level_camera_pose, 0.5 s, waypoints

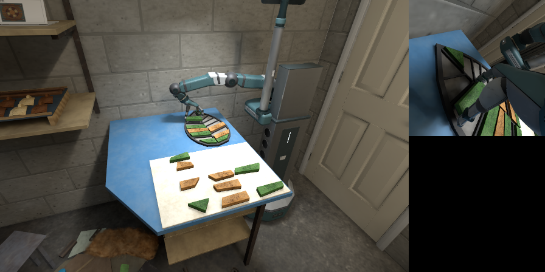R -60 666 1273, 5 99 -13, 95 0 32, 93, tips 16 -10 124, 21 95 127, 4 102 125. Base. Camera 711, 1 54 84, 100 -2 0
R485666568505599487595500532093t500500500i500500500m500500500 B500500500

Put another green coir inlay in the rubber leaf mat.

R485670568505599487595500532093t500499500i500501500m500501500
